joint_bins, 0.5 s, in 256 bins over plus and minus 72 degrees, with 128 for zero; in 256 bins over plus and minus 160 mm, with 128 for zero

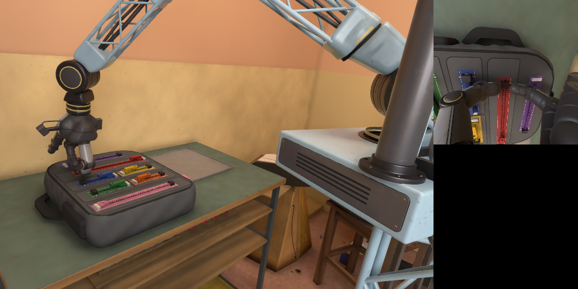R joints -50 54 5 83 -13 37 42, 566 629 820, 13 5 -99, 93 35 14, 16, tips 0 -21 158, 30 123 159, 0 19 160, -30 124 158. Torso joints 502. Base. Camera -307 629 1184, 85 -44 -30, -43 -90 9

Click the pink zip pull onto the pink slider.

141 120 139 138 121 127 96 53 128 121 127 128 128 128 128 135 127 128 128 128 128 128 128 128
